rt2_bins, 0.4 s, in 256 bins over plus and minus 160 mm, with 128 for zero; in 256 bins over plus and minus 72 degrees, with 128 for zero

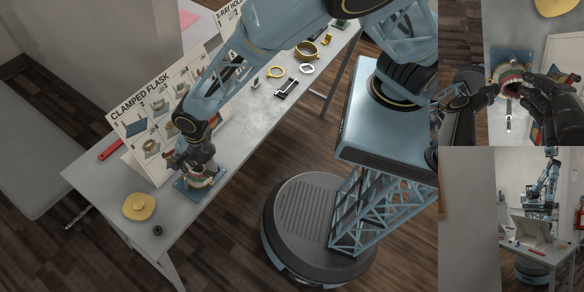R 542 311 78, 1 -2 -100, 96 -29 2, 34, tips 0 -33 176, 30 31 178, 0 24 177, -30 31 178. Base. Camera 303 749 924, 20 -53 -83, -93 -36 0

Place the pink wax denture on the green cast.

0 128 128 127 128 128 129 223 128 128 128 128 128 128 128 128 128 128 128 128 128 128 128
